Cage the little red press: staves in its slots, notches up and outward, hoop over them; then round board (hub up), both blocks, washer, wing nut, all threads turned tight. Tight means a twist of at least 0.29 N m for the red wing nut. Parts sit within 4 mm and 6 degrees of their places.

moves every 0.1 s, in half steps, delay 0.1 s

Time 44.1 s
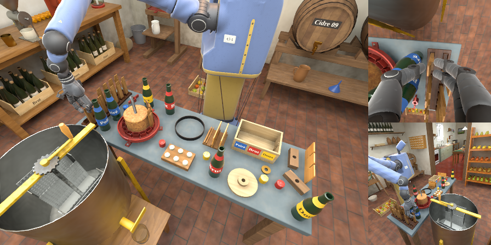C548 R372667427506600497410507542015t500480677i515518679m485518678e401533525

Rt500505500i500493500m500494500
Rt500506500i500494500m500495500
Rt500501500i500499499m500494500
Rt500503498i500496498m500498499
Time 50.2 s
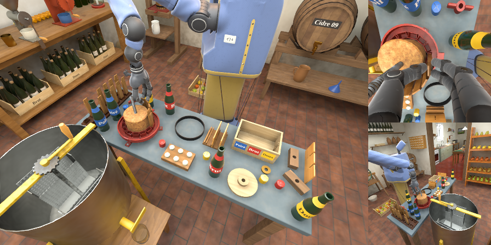C548 R449659438499600501547500588011t500482677i515514678m485515678e408519523

Ri500505500m500504500
hold
hold
R503484501
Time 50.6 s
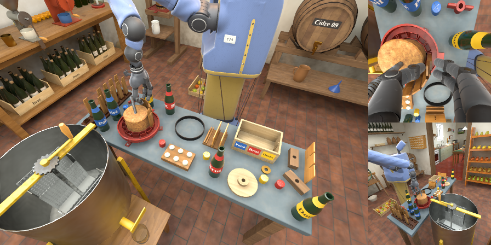C548 R449659438499600501547500588019t500478677i515520678m485519678e408519523

R503462501
R504434501500504500500
R505412503502510499500
R486402502502522499500
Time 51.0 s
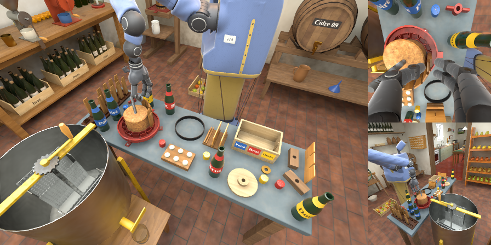C548 R449651438500600501548500587019t500478677i515520678m485520678e409516527

R457404503500536500500
R421426509500546500500
R390460512502554499500e495508550
R374488513502560499500e501500535
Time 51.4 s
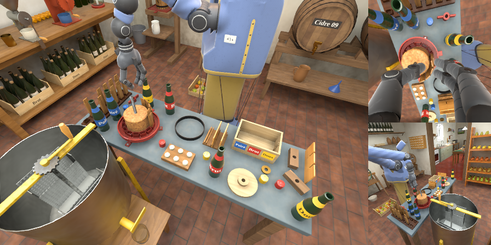C548 R440632439500600501568499573019t500478677i515520678m485520678e411512539

R368504513502562499500e494510527
R368512513501564502500e483528520
R368522515501566502500e494512506
R373530516501564502500e494508496
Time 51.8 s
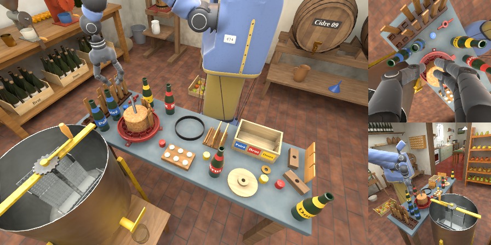C548 R411632441503600501594497535019t500478677i515520678m485520678e410515547

R375534515501562502500
R378544514501558502500
R385552514501554502500
R403556512501544504500
